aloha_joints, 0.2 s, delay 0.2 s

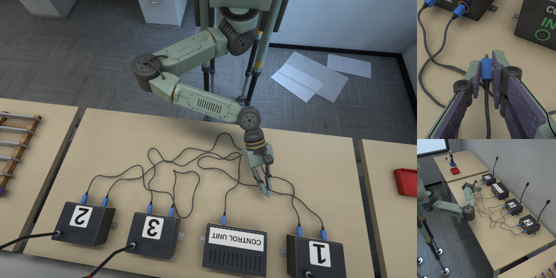R joints 55 94 -92 132 -136 56 67, 751 160 836, 71 37 -60, 45 -89 -1, 13. Torso joints 567. Base. Camera 867 -8 1495, -37 -7 -93, -13 99 -2
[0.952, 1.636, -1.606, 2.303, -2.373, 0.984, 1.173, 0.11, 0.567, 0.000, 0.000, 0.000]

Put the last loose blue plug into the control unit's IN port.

[0.848, 1.576, -1.656, 2.181, -2.526, 1.228, 1.394, 0.00, 0.567, 0.000, 0.000, 0.000]
